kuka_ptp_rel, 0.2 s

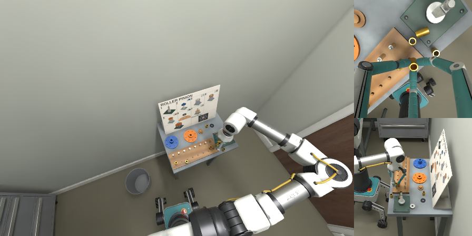R joints -11 105 23 117 -77 85 9, 423 -355 881, 1 1 -100, -92 -39 -1, 12, tips 0 -11 199, 11 6 200, -11 7 199. Torso joints 218. Base. Camera 193 -27 1724, 50 -12 -86, -24 -97 -1

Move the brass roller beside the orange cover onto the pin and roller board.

PTP_REL {A1 -0.83, A2 -0.91, A3 -1.15, A4 0.62, A5 -1.79, A6 -1.33, A7 0.22}
GRIP(0.0)
